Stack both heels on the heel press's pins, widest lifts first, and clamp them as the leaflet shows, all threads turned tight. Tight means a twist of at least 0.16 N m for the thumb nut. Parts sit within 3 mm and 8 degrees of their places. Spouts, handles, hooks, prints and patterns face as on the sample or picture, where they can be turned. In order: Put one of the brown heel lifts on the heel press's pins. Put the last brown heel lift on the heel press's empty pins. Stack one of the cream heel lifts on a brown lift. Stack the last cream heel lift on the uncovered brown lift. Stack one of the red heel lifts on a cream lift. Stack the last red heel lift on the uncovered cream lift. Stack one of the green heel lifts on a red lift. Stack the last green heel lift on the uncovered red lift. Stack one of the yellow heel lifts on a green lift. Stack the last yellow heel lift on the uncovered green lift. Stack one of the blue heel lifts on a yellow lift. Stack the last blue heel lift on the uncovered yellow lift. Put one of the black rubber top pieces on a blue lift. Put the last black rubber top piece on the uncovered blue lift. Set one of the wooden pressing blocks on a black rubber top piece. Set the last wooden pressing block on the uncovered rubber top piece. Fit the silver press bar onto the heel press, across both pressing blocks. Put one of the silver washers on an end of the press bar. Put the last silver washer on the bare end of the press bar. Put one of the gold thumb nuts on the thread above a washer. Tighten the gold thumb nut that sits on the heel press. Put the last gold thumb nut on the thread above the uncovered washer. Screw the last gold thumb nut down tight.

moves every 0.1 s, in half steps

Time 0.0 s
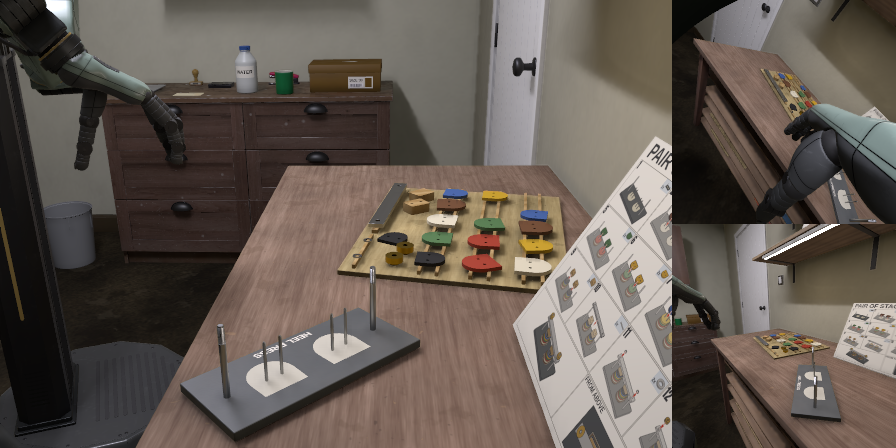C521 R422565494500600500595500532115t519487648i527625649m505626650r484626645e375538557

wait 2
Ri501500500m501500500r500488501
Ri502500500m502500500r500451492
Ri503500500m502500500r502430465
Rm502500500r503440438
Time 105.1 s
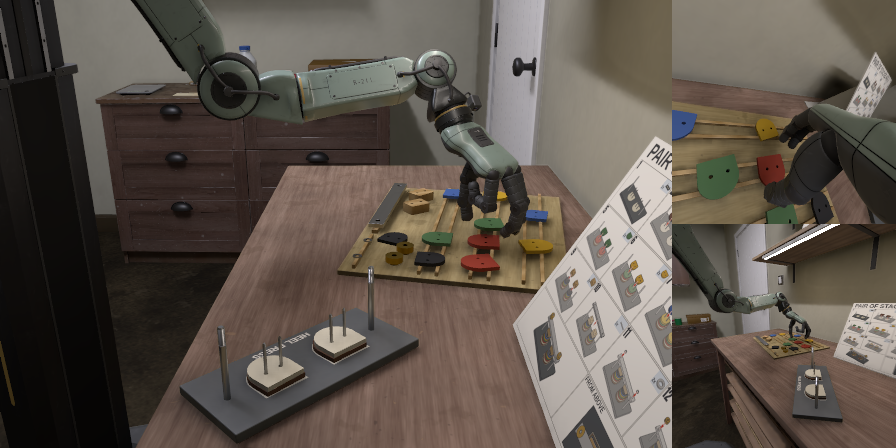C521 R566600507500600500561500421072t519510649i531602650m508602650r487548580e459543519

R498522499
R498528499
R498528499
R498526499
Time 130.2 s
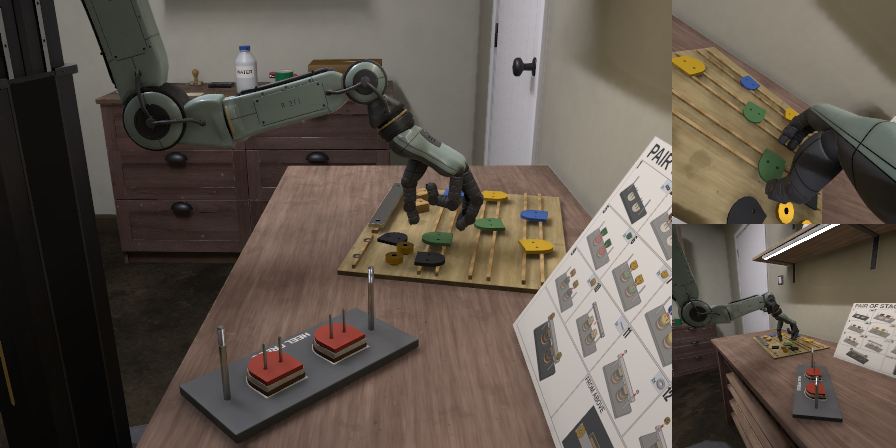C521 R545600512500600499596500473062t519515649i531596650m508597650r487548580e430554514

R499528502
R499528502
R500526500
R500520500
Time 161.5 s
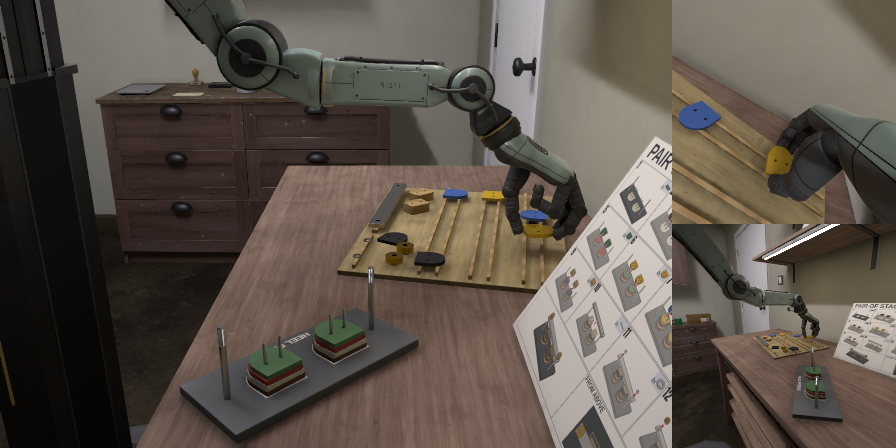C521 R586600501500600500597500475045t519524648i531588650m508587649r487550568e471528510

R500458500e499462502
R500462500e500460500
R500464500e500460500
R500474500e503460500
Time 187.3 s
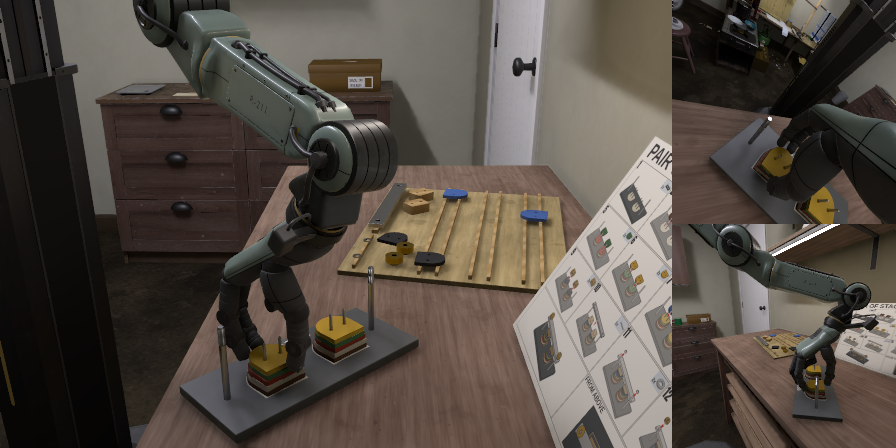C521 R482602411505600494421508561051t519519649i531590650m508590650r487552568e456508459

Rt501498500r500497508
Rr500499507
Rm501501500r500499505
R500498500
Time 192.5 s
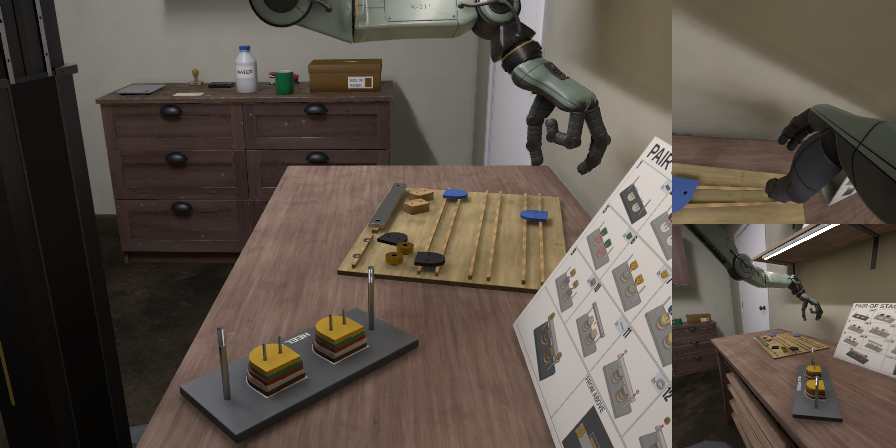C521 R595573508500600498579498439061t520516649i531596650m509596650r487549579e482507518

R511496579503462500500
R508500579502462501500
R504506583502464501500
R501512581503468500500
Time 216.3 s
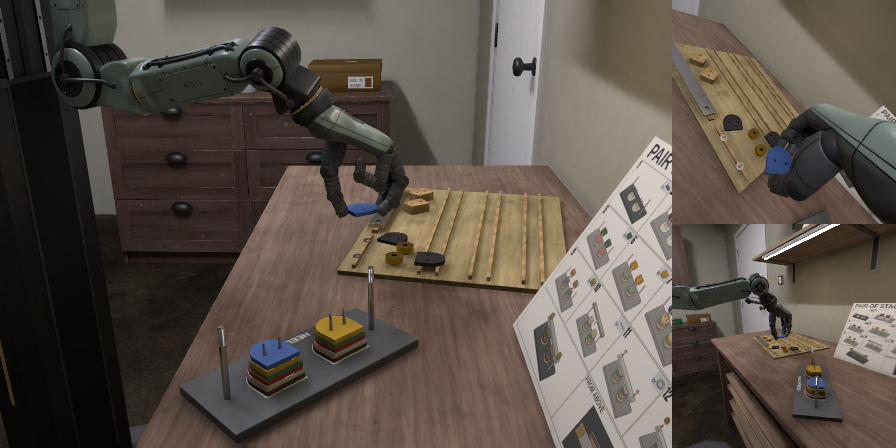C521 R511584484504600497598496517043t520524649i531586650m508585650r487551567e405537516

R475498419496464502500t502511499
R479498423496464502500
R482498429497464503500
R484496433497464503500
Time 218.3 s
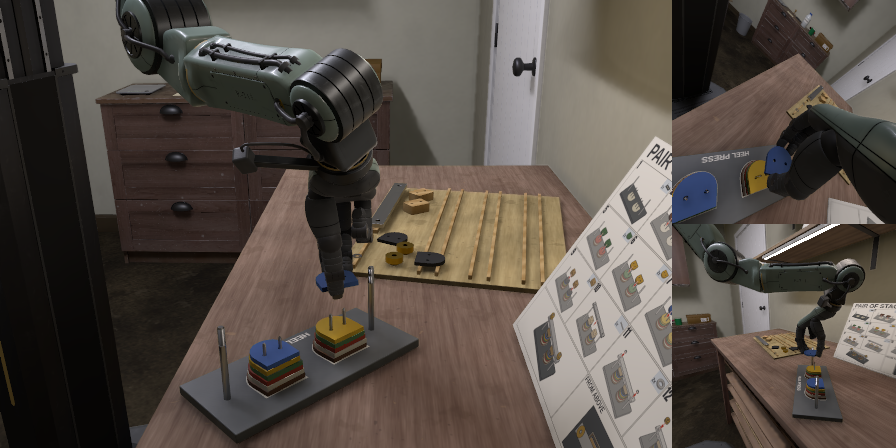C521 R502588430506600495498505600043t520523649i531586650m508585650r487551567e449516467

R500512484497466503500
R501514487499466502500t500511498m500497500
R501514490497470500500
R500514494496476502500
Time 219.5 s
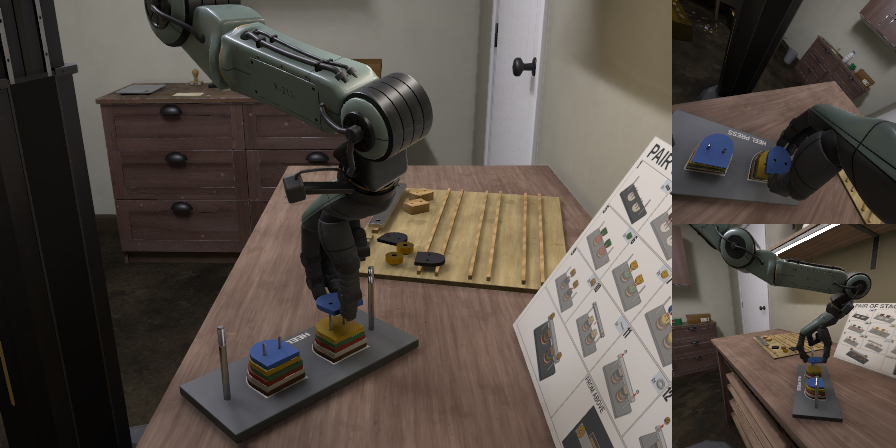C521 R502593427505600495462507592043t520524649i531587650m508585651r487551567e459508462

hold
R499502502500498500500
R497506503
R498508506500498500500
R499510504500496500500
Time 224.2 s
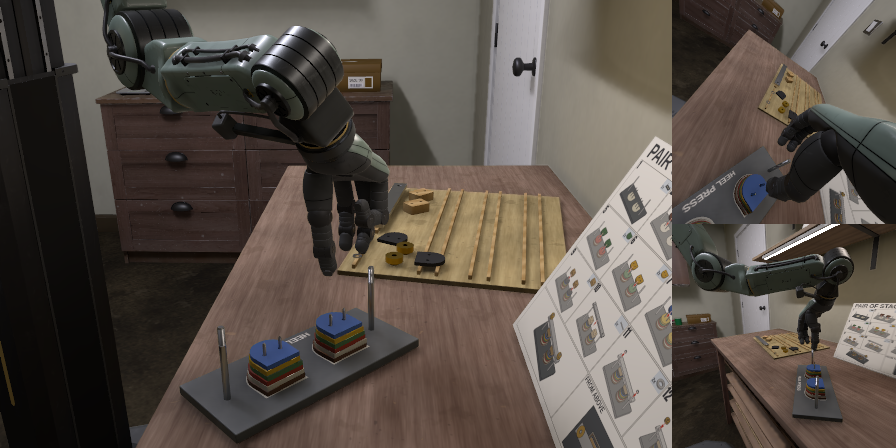C521 R503581435502600498543501590056t519518649i531594650m508594650r487548579e441524474

R504492511502534501500
R504494511502530501500
R502494510501524498500
R502494507501518498500
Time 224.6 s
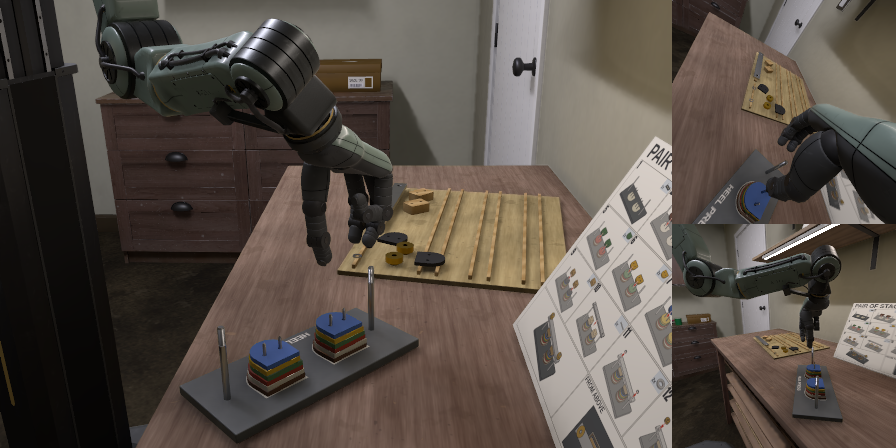C521 R504579437501600499565500576056t519518649i531594650m508594650r487548579e436527480

R502498507502508501500
R503500508502498501500
R502502507502488501500
R502502504500480500500
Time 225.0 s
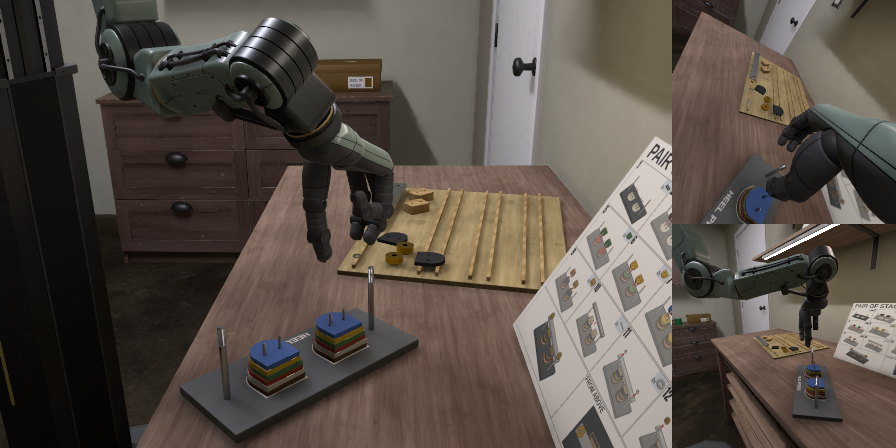C521 R504579439500600500565500576056t519518649i531594650m508594650r487548579e436528480

R503502503500474500500
R500504503500470500500
R500504500500474500500
R500504500500478500500
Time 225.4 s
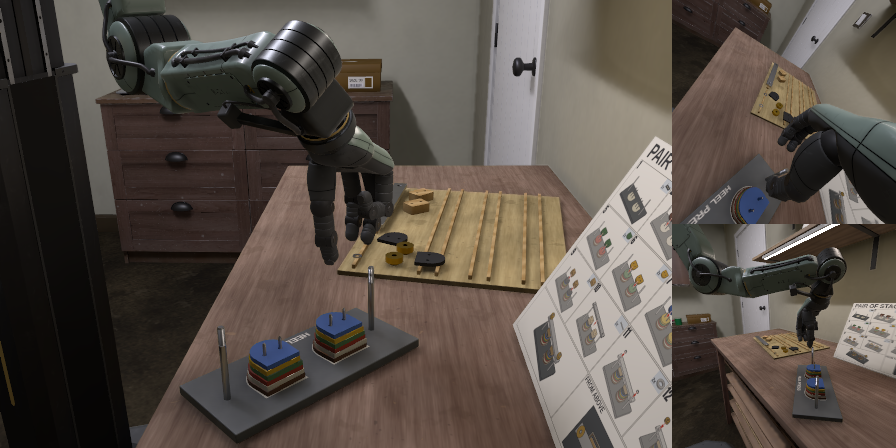C521 R505580439500600500548500588056t519518649i531594650m508594650r487548579e440525477

R500502500500484500500
R500500500500490500500
R500500500502494501500
hold
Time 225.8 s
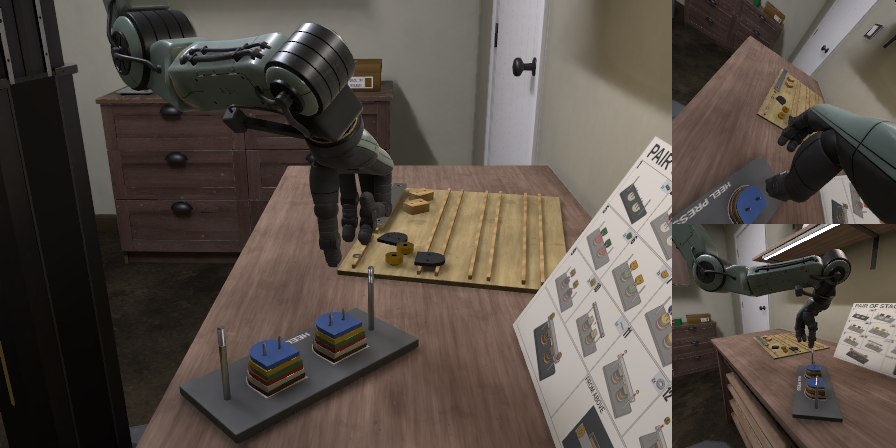C521 R505580439500600501540499592056t519518649i531594650m508594650r487548579e442523475

R500500500499498502500
hold
hold
hold
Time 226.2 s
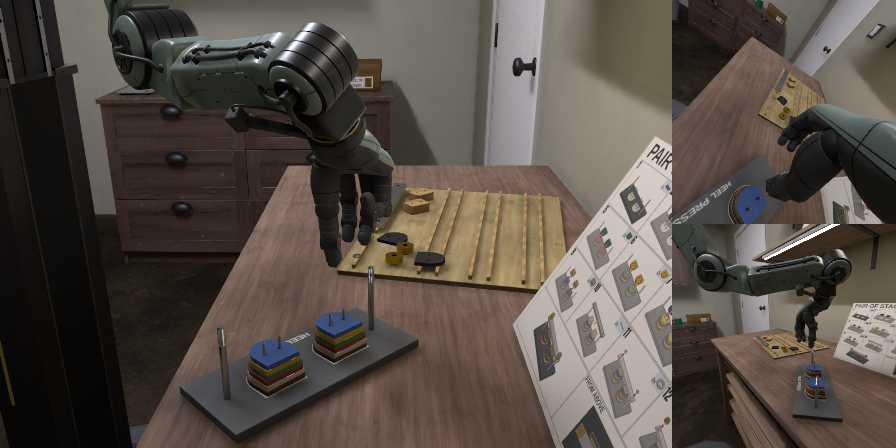C521 R505580439500600500539500592056t519518649i531594650m508594650r487548579e443523475

R500500500t500497501i499505501m499495498
Rt500488501i496515501m498476485
Rt500477500i493521500m499461462
Rt500474498i492521498m500468451
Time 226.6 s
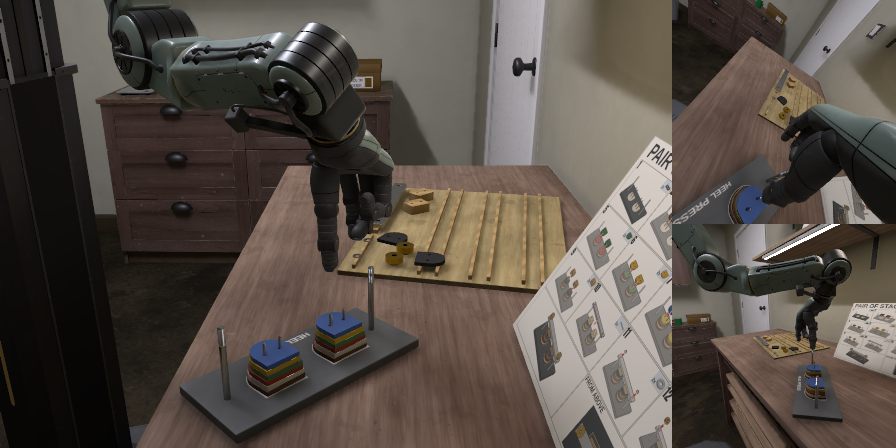C521 R505581439500600500539500592065t519502650i526612651m506561623r487548579e443523475

Ri493514498m502483462
Rt500490498i495510498m501498480
Rm501499490
Rm500500494
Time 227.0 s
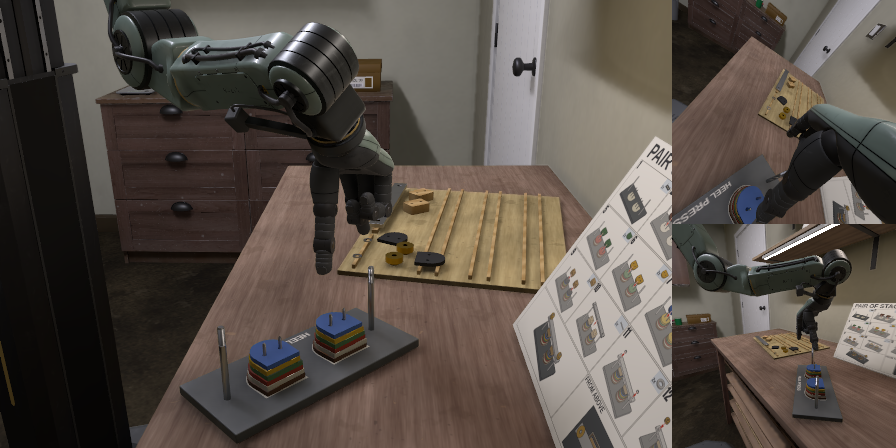C521 R505581439500600500539500592082t519487647i520623649m508553592r487548579e443523475

hold
R500498500t500501501i500498501
R500488500t500505501i500495501
R500478500500502500500t500508501i500491501
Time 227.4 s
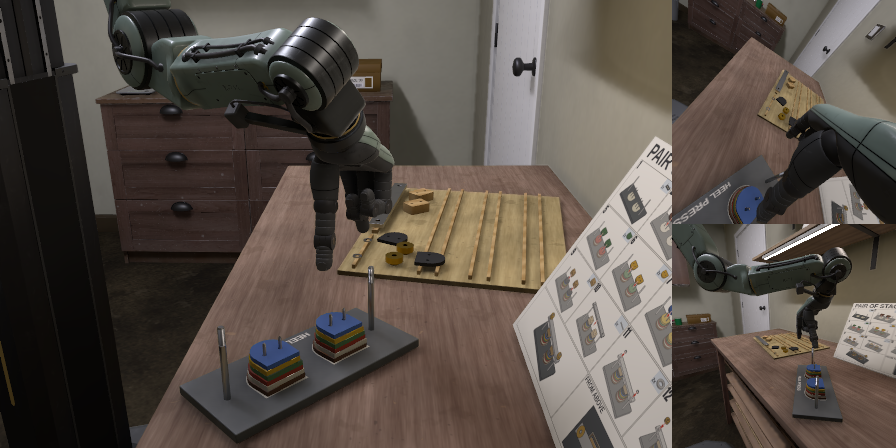C521 R505579439500600500539500592077t519489648i520619650m508553590r487548579e443523475

R500480503500508500500t500511501i500490500
R500486503501514498500t500510501i500490500
R502490507501522498500i500490499
R504492511500530500500t500504499i500490498
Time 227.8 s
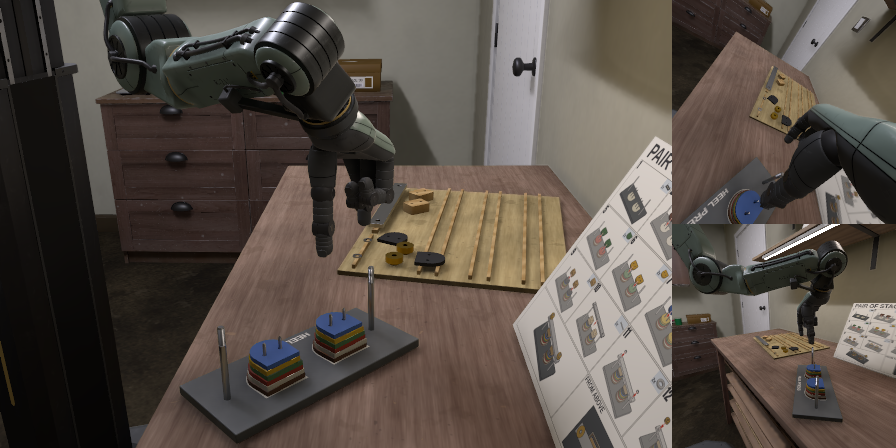C521 R505576440500600500552500586058t519502650i520605650m508553590r487548579e440525477

R504494517500534500500t500503498i500489492
R506496521500536500500t500506499i501490487
R506498524500536500500t500508499i502491483
R507500525500536500500t500509496i501497492
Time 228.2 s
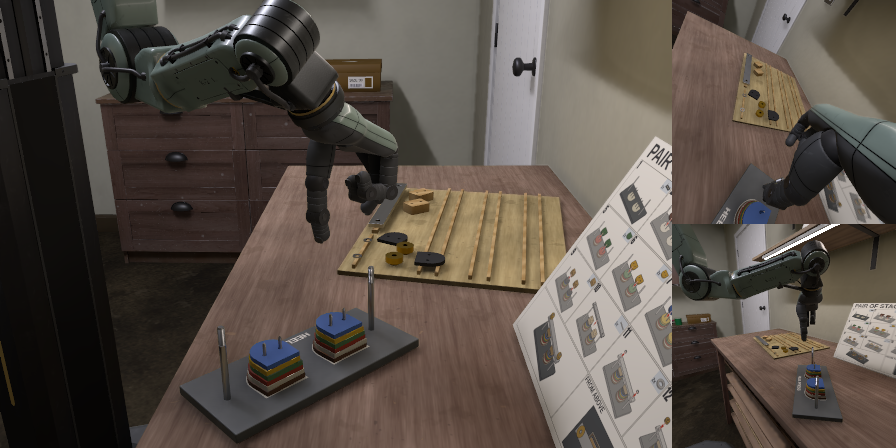C521 R506575445500600500573500568044t519509648i521591634m508553590r487548579e434530485

R507502525500536500500t501510489i501497494
R508504528500538500500t502511482
R509506529498538499500t502509485
R509506532498536499500t499501501i500498499m500500499
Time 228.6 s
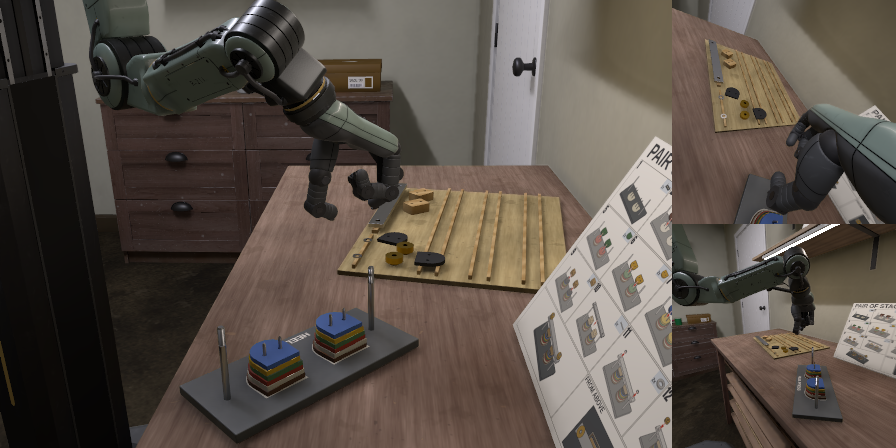C521 R508576451499600500590501544029t522522631i522589630m508553590r487548579e427533494

R509506532501536498500t499499501i500499500m500499500
R509508532501538498500t500502496m500500501
R509510535498538499500t500502497i500498500m500500499
R511510536498536499500t501500497i500501500m500501500
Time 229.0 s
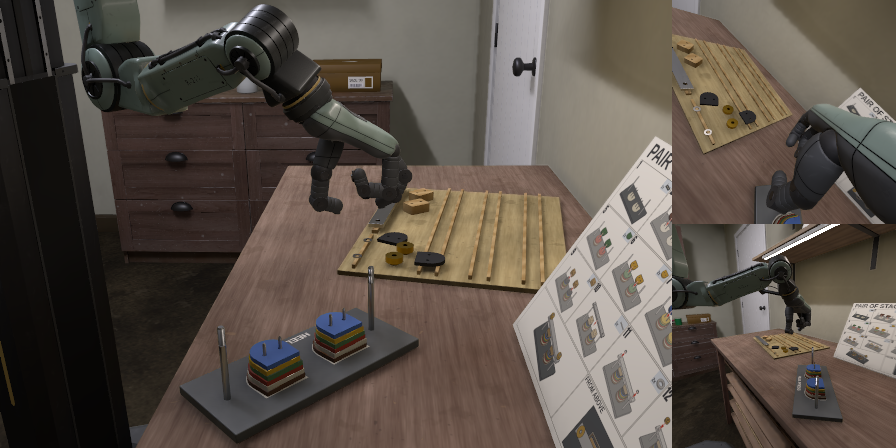C521 R510578459500600500599500516028t521523631i522587630m508553589r487548579e420536505

R511510536498536499500t500499500i500501500
R510510538500536500500t501501497m500500501
R511512539500536500500
R512512537500536500500
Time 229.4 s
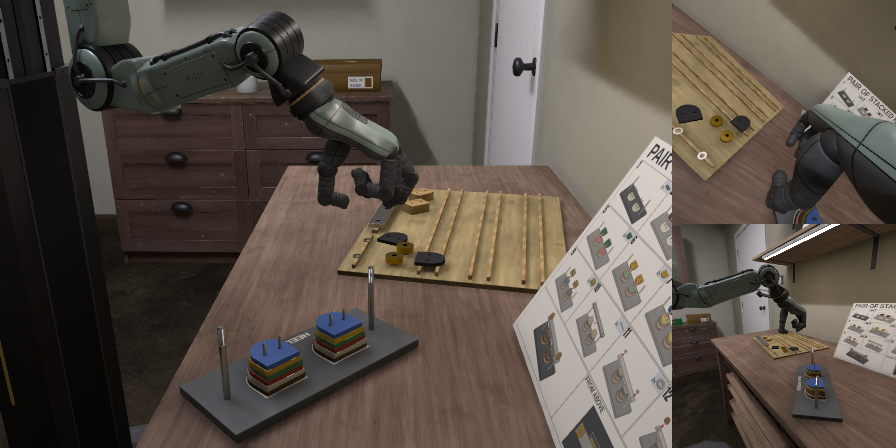C521 R513580467499600500599501487028t522523629i522589630m508553590r487548579e413537512

R511512539500536497500
R511514539500538497500
R511514539500538500500
R513512540500536500500
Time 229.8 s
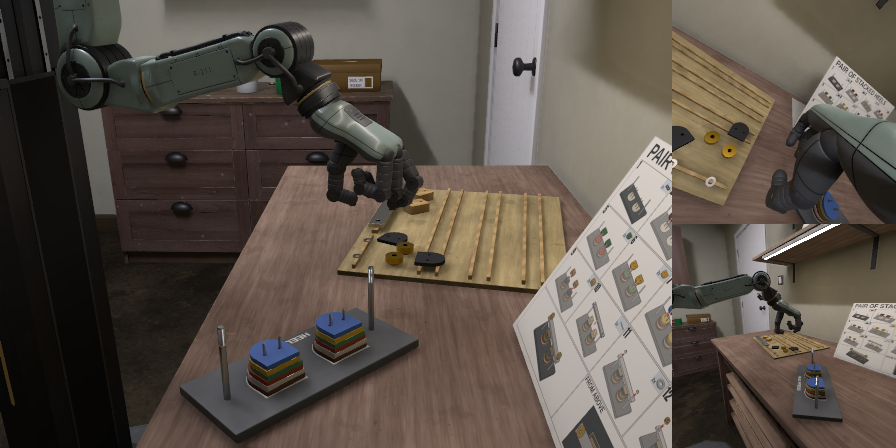C521 R515583476500600500591500459028t522523629i522589630m508553590r487548579e407537515

R513514540500536500500
R511514539500538500500
R511514539501538498500
R513514540501538498500
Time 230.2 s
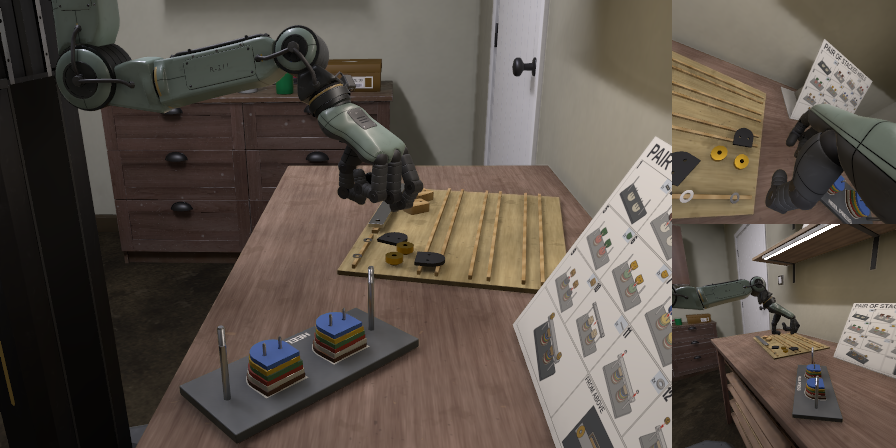C521 R518586485500600500576500435028t522523629i522589630m508553590r487548579e407537514

R514514539500538500500
R512514537500536500500
R512514537502536501500
R511516539502538501500
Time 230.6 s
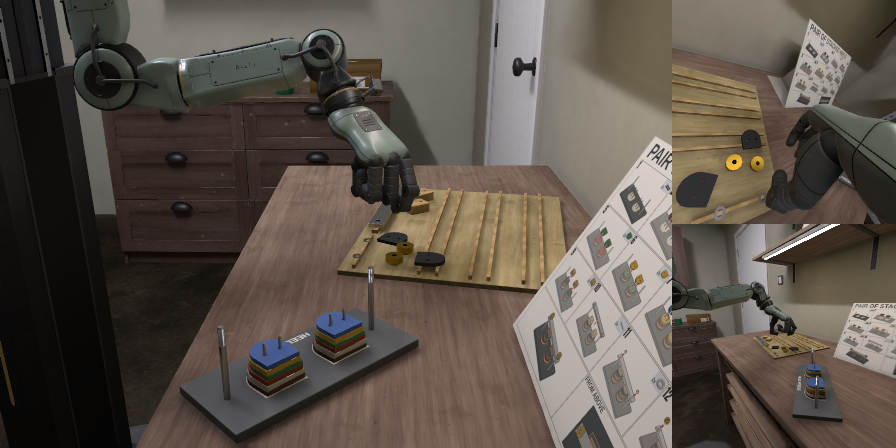C521 R520589493500600500554500416028t522523629i522589630m508553590r487548579e413537514

R512514537500538500500
R511514536500536500500
R511516536502536501500
R511516533502536501500
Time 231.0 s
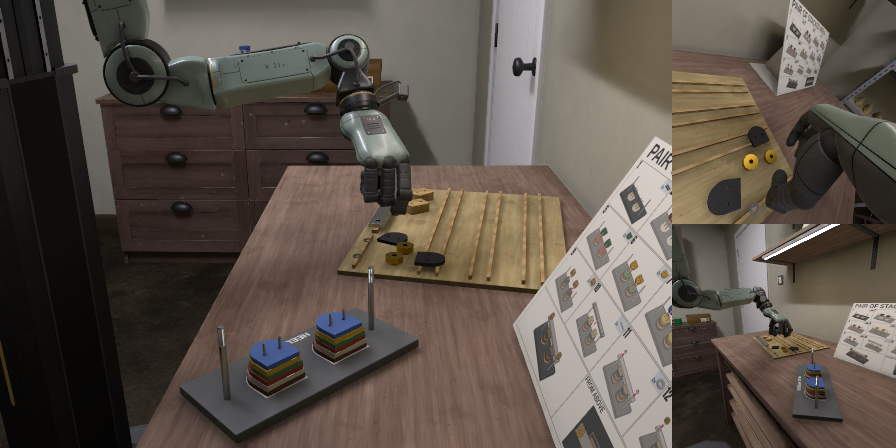C521 R523593502500600500528500404028t522523629i522589630m508553590r487548579e424536516

R511516533502536501500
R511516533502538501500
R511514530500538500500
R509514529500536500500
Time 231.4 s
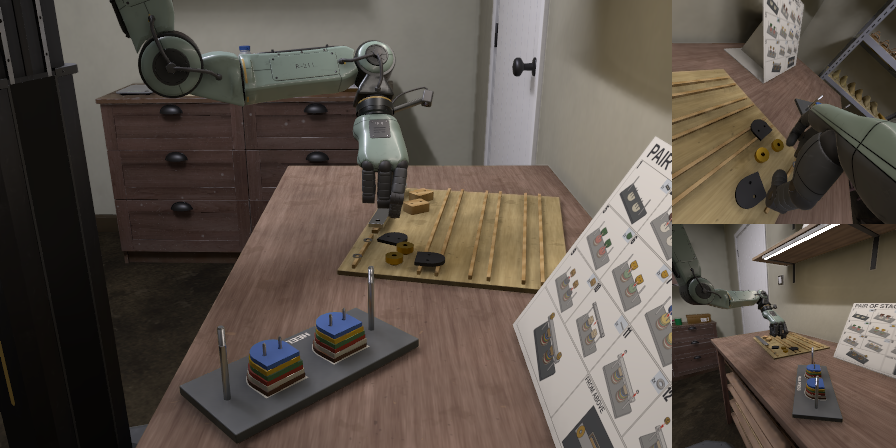C521 R525596509500600499498499400028t522523629i522589630m508553590r487548579e436533520

R508516528502536501500
R509516526502536501500
R507516525502536501500
R507518522502536501500
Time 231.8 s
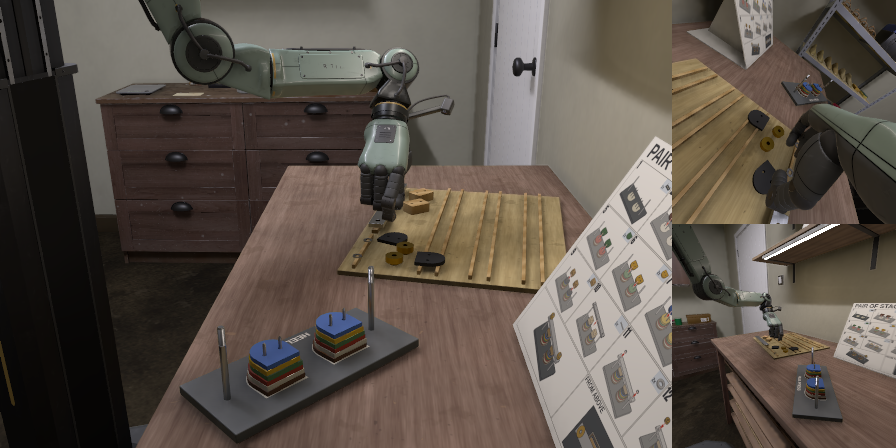C521 R526600515500600500470500404028t522523629i522589630m508553590r487548579e448529524

R507518519501536498500
R505516515501536498500
R504516511502530501500
R502514507502524501500
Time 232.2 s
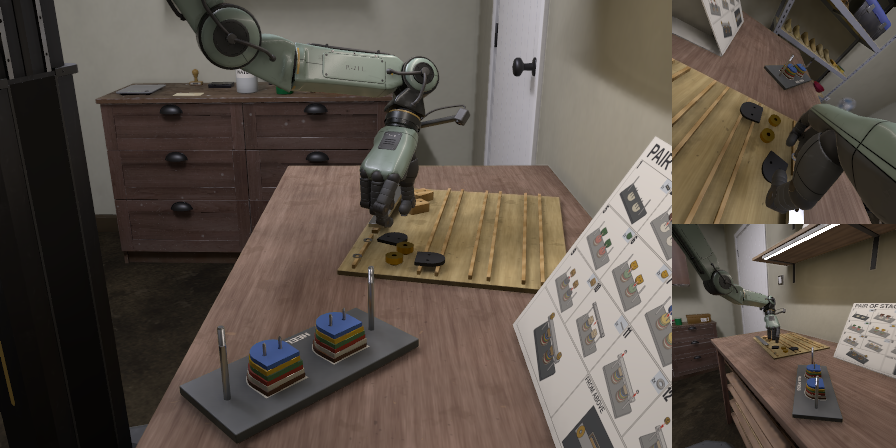C521 R527604518500600500447500415028t522523629i522589630m508553590r487548579e459524526

R500510506500516500500
R500506503500508500500
R500502500502504501500
R500500500
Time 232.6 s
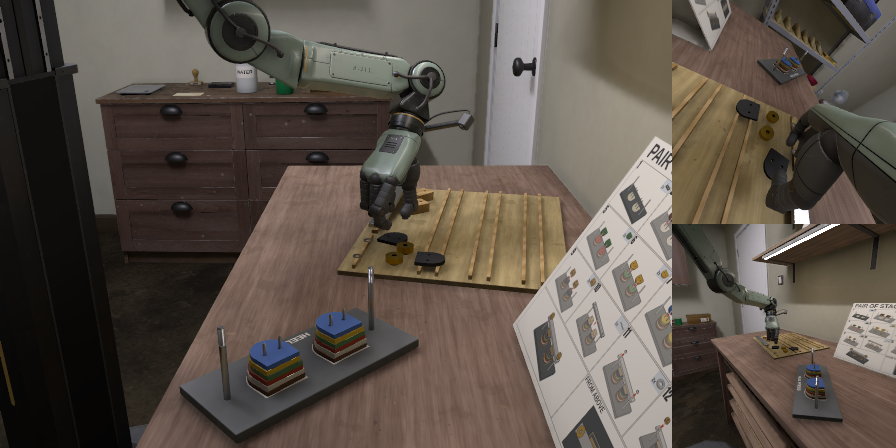C521 R528605518500600500442500419028t522523629i522589630m508553590r487548579e463521527

hold
R500502500500500500500
hold
hold
hold
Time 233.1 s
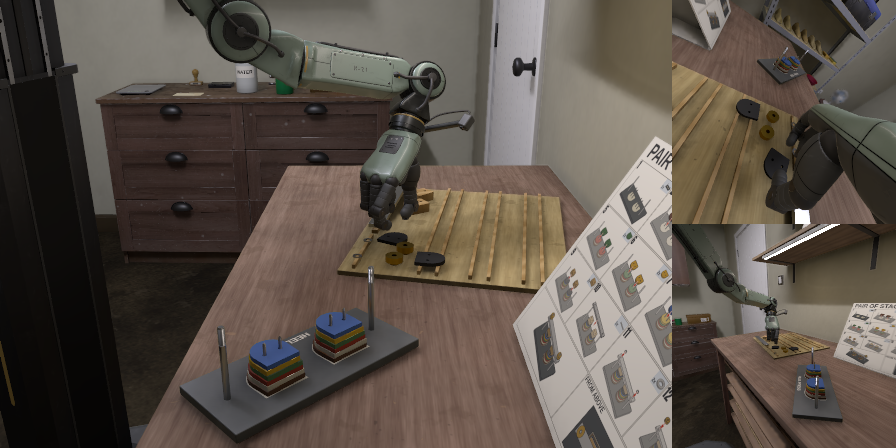C521 R528606518500600500442500419028t522523629i522589630m508553590r487548579e463521527

R500508500
R500516500500502500500
R499522502
R502524501
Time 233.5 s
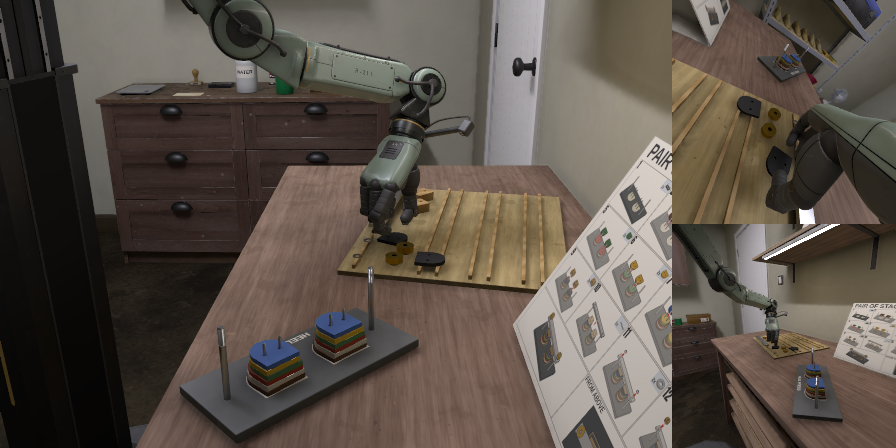C521 R527609518500600500441500419028t522523629i522589630m508553590r487548579e465520527

R502522501
R500518500
R498514499
R500508500
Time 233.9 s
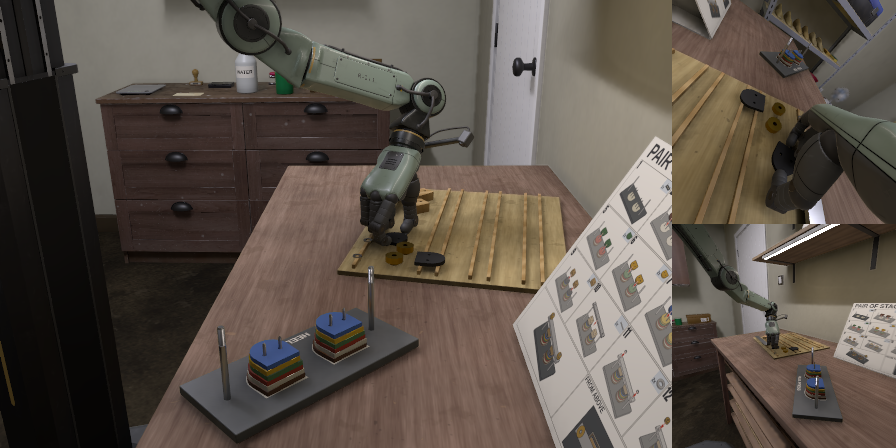C521 R528613518500600500441500419028t522523629i522589630m508553590r487548579e467518528

R500504500
hold
hold
R500498500
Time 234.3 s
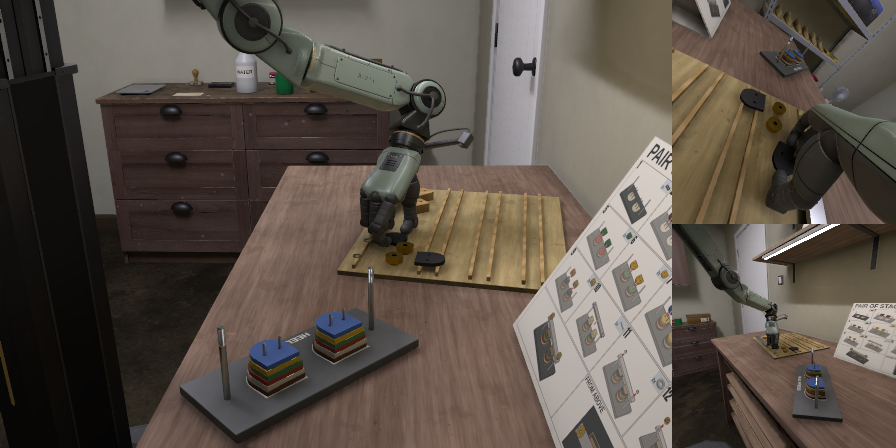C521 R528613518500600500441500419028t522523629i522589630m508553590r487548579e468518528

R500494500
R500494500
hold
hold
hold
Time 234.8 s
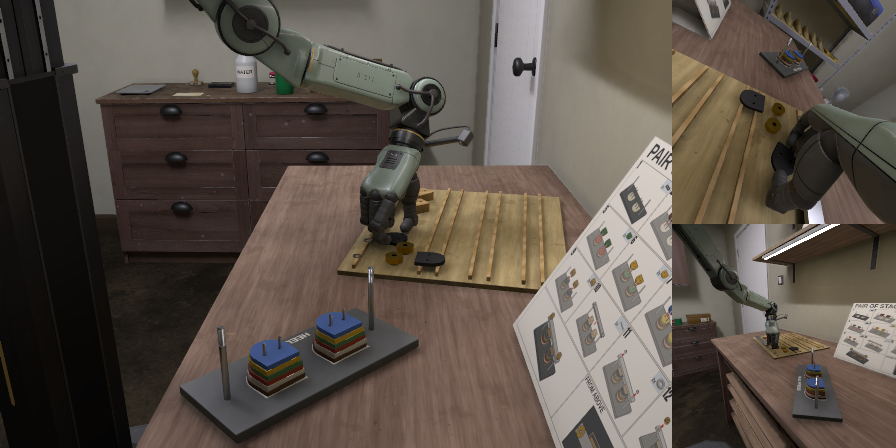C521 R528613518500600500441500419028t522523629i522589630m508553590r487548579e467518528

Rt500502500i500497500
Rt500504500i500495500
Rt500504500
Rt500505500i500495500
Rt500502499i500498499m500500499
Rt501505498i501495498m500500496r500501497
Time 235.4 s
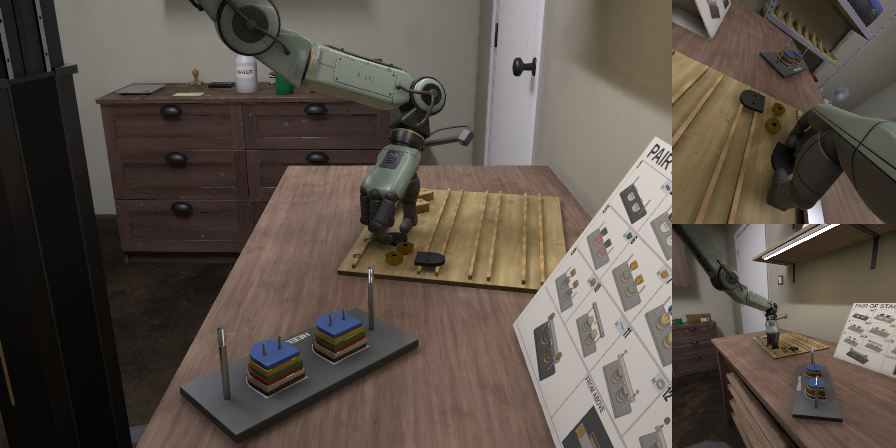C521 R528612518500600500441500419024t522526629i522585631m508553589r487548579e467518528

Rt501507497i501493497r500500496
Rm500500496
Rt500508498i501492497m500500496r500500497
Rm500500496r500500497
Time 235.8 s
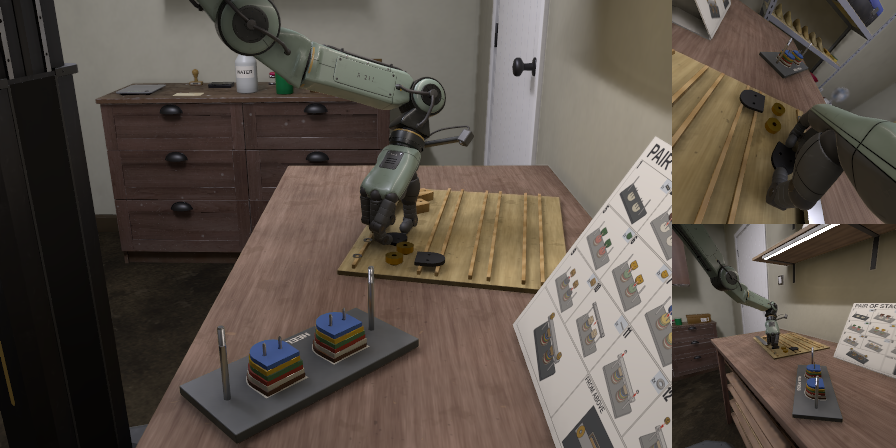C521 R528613518500600500441500419023t522526629i522585630m508553584r487549575e467518528

Rm500500496r500500497
Rm500500496r500501497
Rm500500496r500501497
R500496500
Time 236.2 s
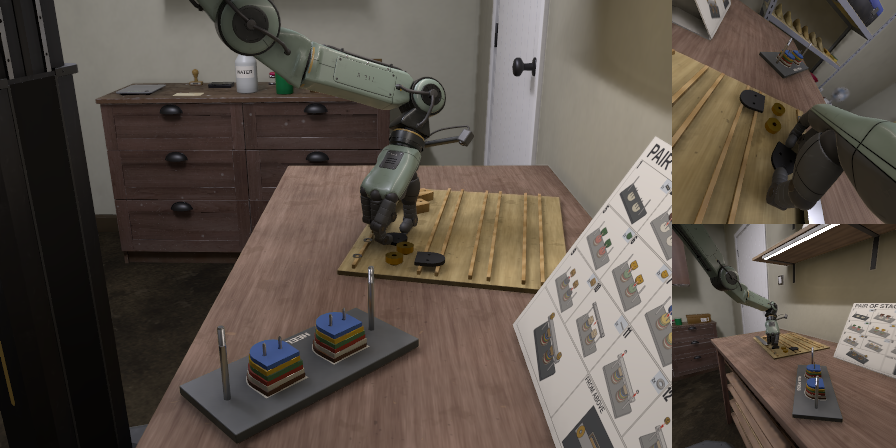C521 R528612518500600500441500419023t522526629i522585630m508553579r487549571e467518528

R500490500m500501497r500501497
R500486500
R500484500
R498482499m500500499r500502499
